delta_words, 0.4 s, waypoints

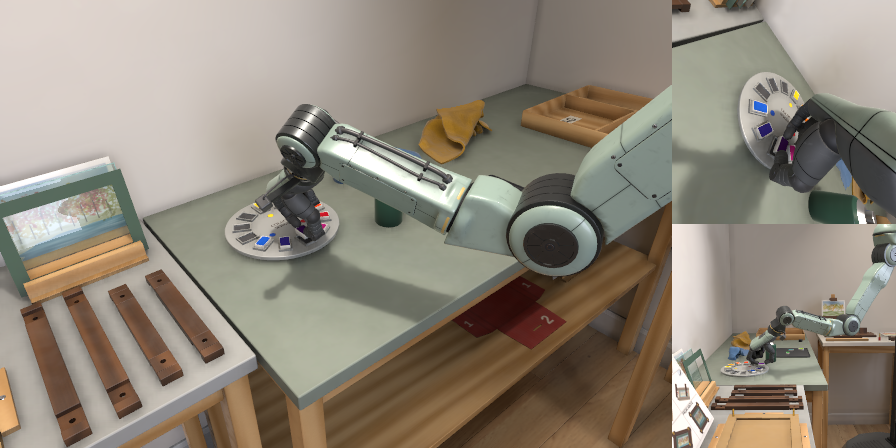R -77 499 782, 26 96 13, -57 5 82, 12, tips 23 34 129, 24 77 131, 8 53 82, -13 50 72. Base. Camera 530, -2 53 85, 100 5 0

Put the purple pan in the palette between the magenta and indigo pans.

R right 1 down 6 away 2 tipaway 0 close 4t500502499i500497499m500500500r500500500 B500500500
